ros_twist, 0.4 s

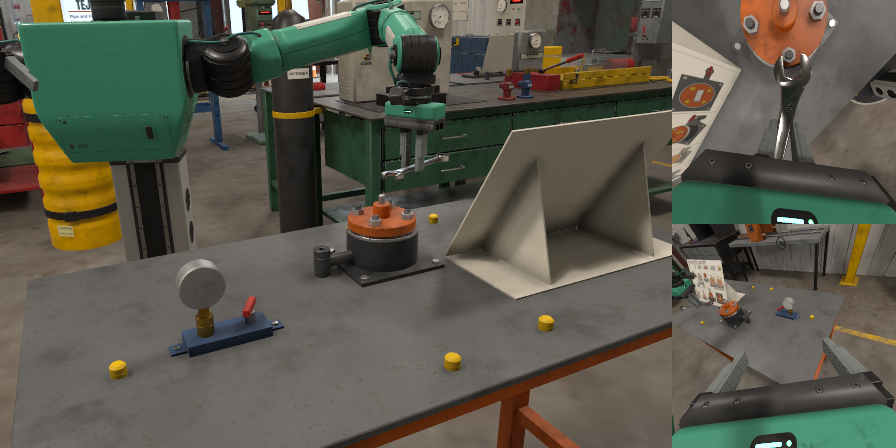R 444 -81 336, 47 70 -53, 82 -58 -4, 110. L 334 621 154, 0 -1 -100, -70 -71 1, 20. Base. Camera 1394 375 426, -94 8 -35, 9 100 -2

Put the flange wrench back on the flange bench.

right_twist: {linear: {x: 0.001, y: 0.000, z: 0.000}, angular: {x: 0.00, y: 0.00, z: 0.00}}
right_gripper: {position: 0.110}
left_twist: {linear: {x: 0.221, y: -0.077, z: 0.102}, angular: {x: 0.03, y: -0.02, z: -0.17}}
left_gripper: {position: 0.000}
cmd_vel: {linear: {x: 0.000, y: 0.000}, angular: {z: 0.000}}
